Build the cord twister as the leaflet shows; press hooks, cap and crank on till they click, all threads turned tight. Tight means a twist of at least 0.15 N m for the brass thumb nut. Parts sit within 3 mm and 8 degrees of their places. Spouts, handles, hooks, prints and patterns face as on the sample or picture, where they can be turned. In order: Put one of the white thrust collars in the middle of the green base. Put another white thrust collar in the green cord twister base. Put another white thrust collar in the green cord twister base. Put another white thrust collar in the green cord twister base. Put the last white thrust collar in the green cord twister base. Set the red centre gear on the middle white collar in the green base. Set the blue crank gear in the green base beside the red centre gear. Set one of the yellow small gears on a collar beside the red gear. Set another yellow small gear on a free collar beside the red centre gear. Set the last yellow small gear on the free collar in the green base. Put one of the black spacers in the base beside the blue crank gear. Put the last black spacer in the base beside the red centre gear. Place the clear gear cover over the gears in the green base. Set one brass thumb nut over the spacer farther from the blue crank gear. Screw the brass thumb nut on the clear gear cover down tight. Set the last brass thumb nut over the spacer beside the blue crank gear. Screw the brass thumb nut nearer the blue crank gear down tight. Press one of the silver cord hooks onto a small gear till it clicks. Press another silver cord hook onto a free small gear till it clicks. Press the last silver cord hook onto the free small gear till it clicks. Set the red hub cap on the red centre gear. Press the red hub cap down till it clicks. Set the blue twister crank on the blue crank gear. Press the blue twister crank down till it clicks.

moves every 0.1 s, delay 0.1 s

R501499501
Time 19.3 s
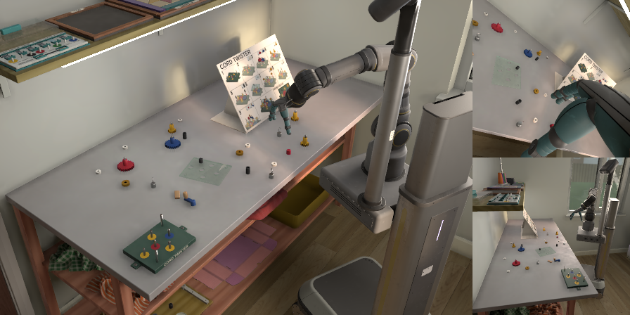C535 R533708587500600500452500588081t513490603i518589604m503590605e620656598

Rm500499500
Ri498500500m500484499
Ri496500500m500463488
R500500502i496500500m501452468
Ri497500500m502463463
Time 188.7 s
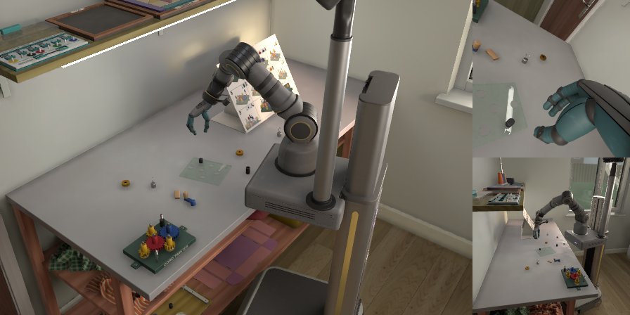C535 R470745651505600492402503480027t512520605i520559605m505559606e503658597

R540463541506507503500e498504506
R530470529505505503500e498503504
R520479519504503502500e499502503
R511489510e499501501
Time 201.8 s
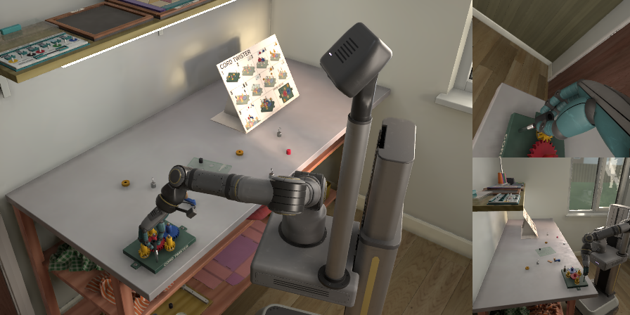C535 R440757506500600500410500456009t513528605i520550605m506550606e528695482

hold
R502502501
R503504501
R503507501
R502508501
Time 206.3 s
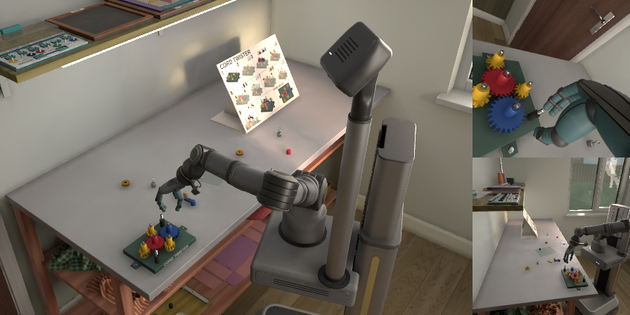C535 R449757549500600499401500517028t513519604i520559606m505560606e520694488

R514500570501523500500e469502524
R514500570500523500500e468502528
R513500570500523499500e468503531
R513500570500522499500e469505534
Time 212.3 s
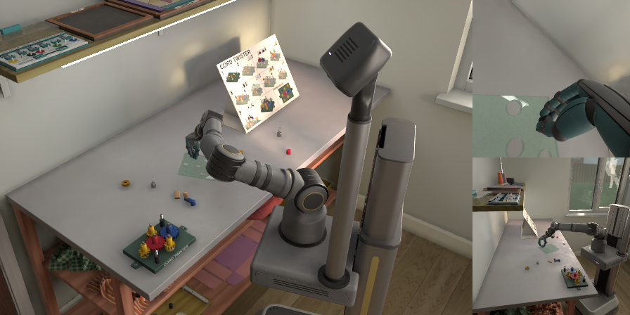C535 R459761618500600500436499577007t513527605i519545605m506549605e492701522

R478493437499480500500e518488460
R477493437499481500500e520489462
R478493437499481499500e521491464
R478493437500481499500e522492466
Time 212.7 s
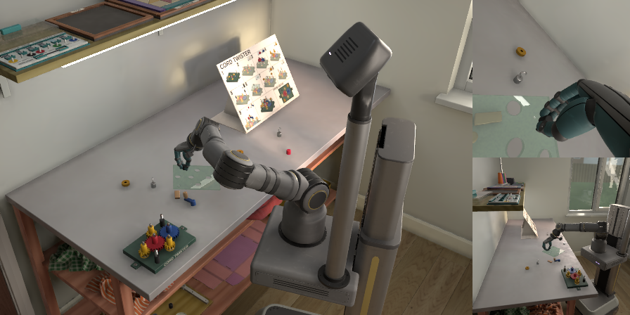C535 R451758597499600500420500560007t513527605i519545605m506549605e499697509

R478492437500481500500e522494469
R477493437499481500500e522495471
R477492437499481500500t501518493i499494498e522496475
R477493437499480500500e521497478
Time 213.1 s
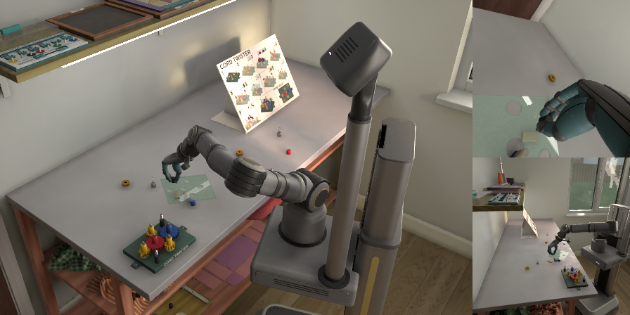C535 R444756575500600500409500542007t513527605i519545605m506549605e507695498

R478493438500480500500e520498480
R478493438500480500500e519498483
R478492438499481500500e517499485
R478492437499481500500e515500487
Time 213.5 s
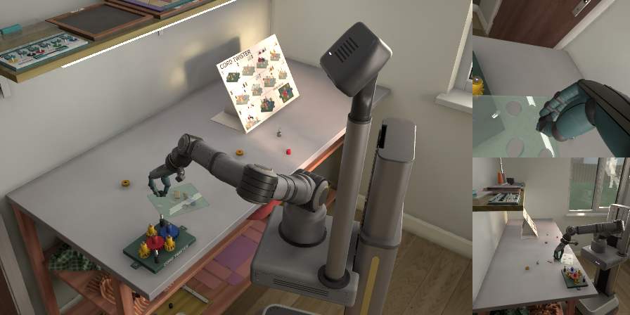C535 R436753551500600500401500517007t513528604i520545605m506549605e513695492

R478493438499481500500
R478496438500481499500
R480500446500483499500
R485506459500487500500e501505495
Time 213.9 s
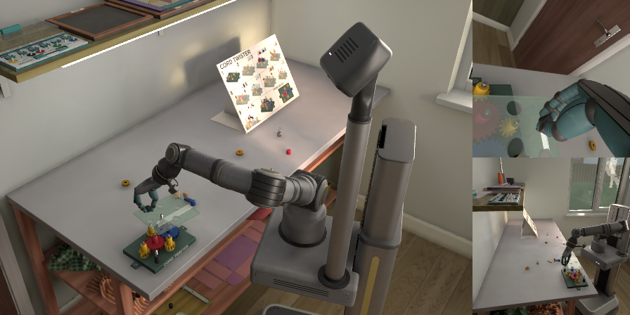C535 R429752530500600500400500495007t513528604i520545605m506549605e517695489

R491508476499492500500
R496506489
hold
hold
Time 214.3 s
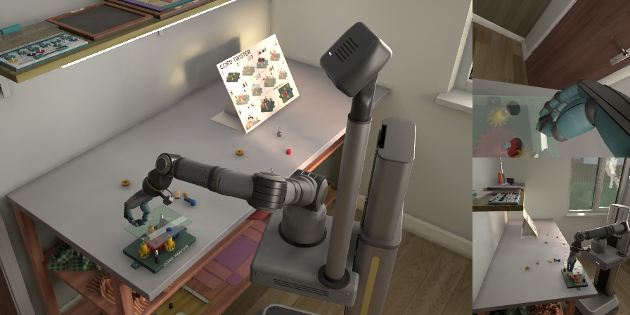C535 R426754523500600500401500488007t513528604i520545605m506549605e517696488

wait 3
R501499502
hold
hold
R500499502
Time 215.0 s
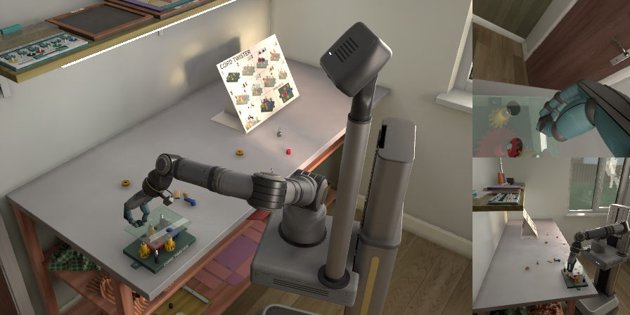C535 R426754524500600499401500488007t513528604i520545605m506549605e517696488

hold
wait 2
R500502500501500498500
R499505500502501496500
R498507499503502495500
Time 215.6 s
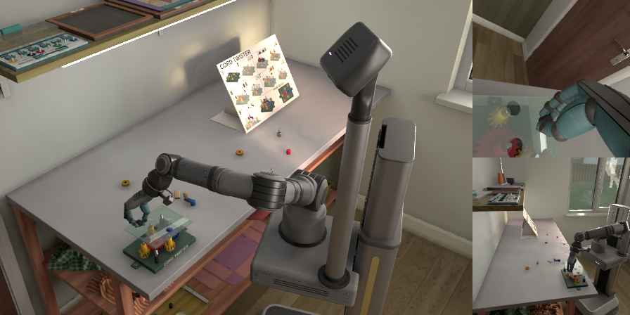C535 R426755524502600501401503489007t513528604i520545605m506549605e516697488

R497508500504502495500
R498510500504502495500
R498511500503501496500
R499515500
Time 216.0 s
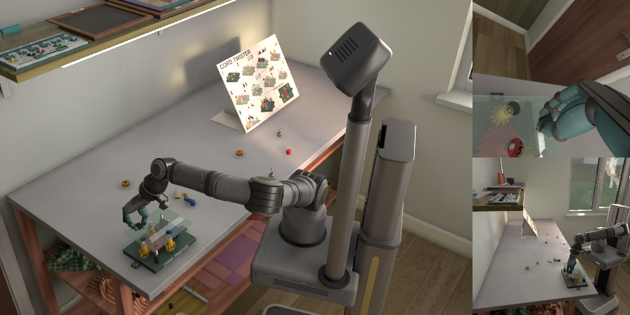C535 R426758524507600505401508491007t513528604i520545605m506549605e515700487

R499518500
R500519501
R501517501e497508498
R500511501
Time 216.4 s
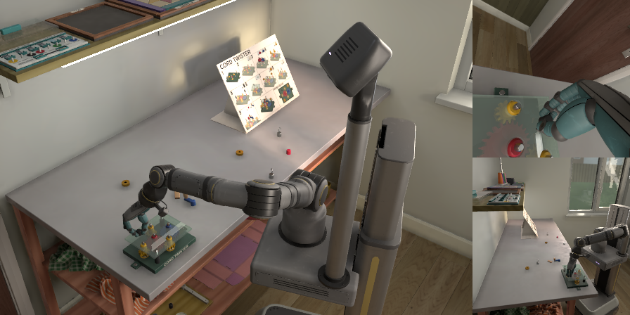C535 R426765523508600505401508491007t513528604i520545605m506549605e514702487

hold
hold
hold
Rt500514496i499496499m499493497
Rt500505499i500498500m500497499
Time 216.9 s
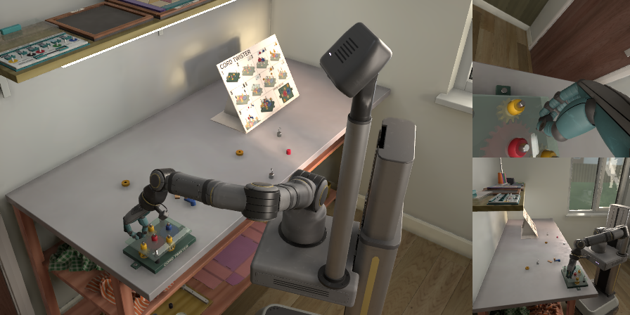C535 R426766523508600505401508491007t513528604i520545605m506549605e513703486

Rt500499500i500501500m500501500
Rt500499500
Rt500499500i500502500m500502500
Rt500498500i500503500m500503500
Rt500495500i500508500m500506500
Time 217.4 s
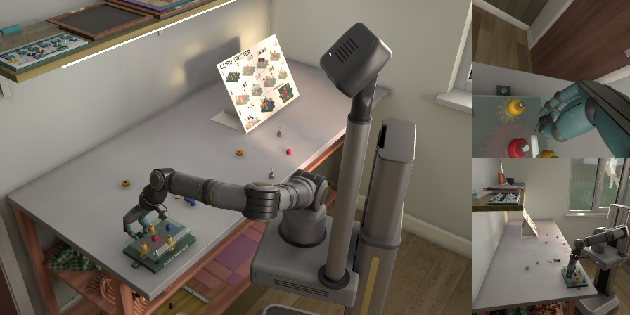C535 R426766523508600505401508491012t513525605i520547605m506552606e513703486

Rt500490499i500516499m500510499
Rt500487500i500518500m500513500
Rt500491500i500513500
Rm500506500
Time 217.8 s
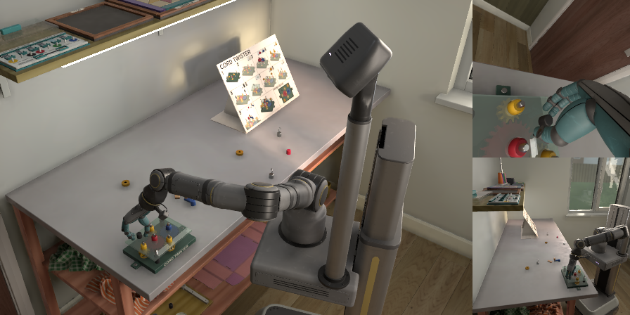C535 R426766523508600505401509491035t513515605i520563605m506563605e513703486

hold
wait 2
R500498501
R500491503
R498484509500502500500
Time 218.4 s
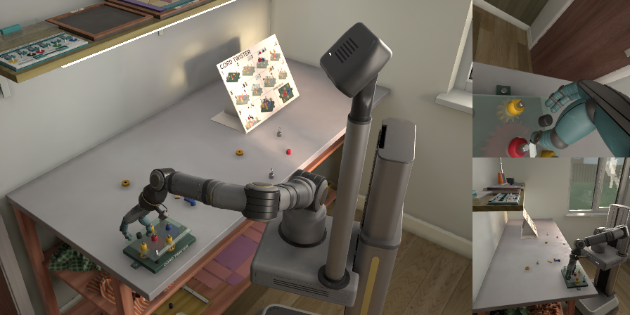C535 R426766523508600505401509491042t513512605i520566605m506566605e513703486

R493483525500505501500
R487487544500508502500
R483494558499510502500e471504525
R481500564499512502500
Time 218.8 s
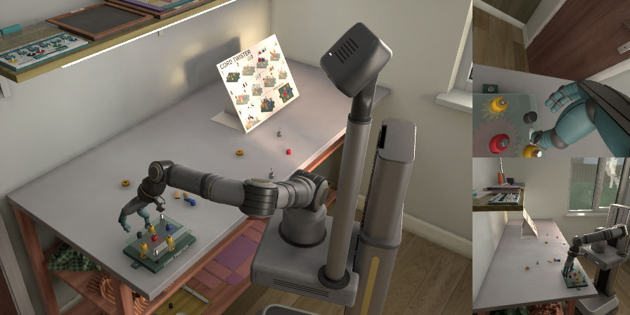C535 R423761532507600505400507497042t513512605i520566605m506566605e508702492

R481505565499512502500
R480506565500512503500
R481507566500512503500e470515538
R480506565500512503500
